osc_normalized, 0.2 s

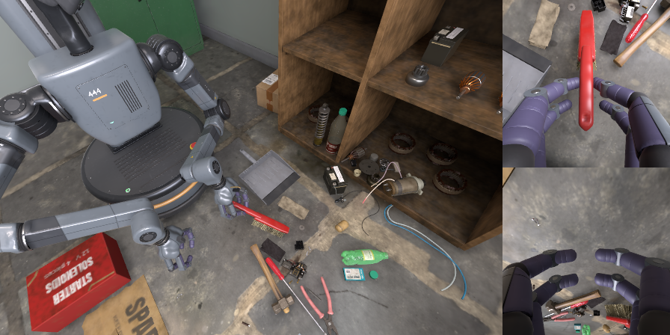R 505 -134 119, 11 13 -99, -75 67 0, 26, tips 22 -23 156, 22 23 156, -22 23 156, -22 -23 156. L 514 136 138, 30 16 -94, 47 -88 0, 15, tips 23 17 175, 22 -17 175, -22 -35 175, -22 34 175. Camera 932 -77 1019, -49 36 -80, 67 73 -9

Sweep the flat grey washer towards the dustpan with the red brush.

[0.000, 0.000, 0.000, 0.000, 0.000, 0.000, 0.65, 0.000, 0.000, 0.000, 0.000, 0.000, 0.000, 0.000, 0.000, 0.000, 0.000, 0.000, 0.000, 0.098, 0.024, 0.001, 0.028, -0.032, 0.040, 1.00, 0.000, 0.000, 0.000, 0.000, 0.000, 0.000, 0.000, 0.000, 0.000, 0.000, 0.000, 0.000]
